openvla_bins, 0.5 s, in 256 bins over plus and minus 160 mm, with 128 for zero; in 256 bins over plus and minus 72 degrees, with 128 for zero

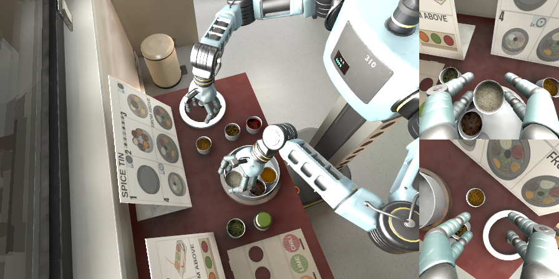R -29 -96 894, -8 60 80, -80 -51 31, 61, tips 19 -38 131, 19 38 131, -19 39 131, -19 -38 131. L 65 122 799, -51 59 62, -43 -81 41, 50, tips 19 33 131, 19 -33 131, -19 -35 131, -19 35 131. Base. Camera 910, -7 -43 -90

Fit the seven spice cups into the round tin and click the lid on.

128 128 128 128 128 128 139 128 128 128 128 128 128 128 128 128 128 128 128 134 127 133 128 127 125 115 128 128 128 128 128 128 128 129 128 128 127 127 128 128 128
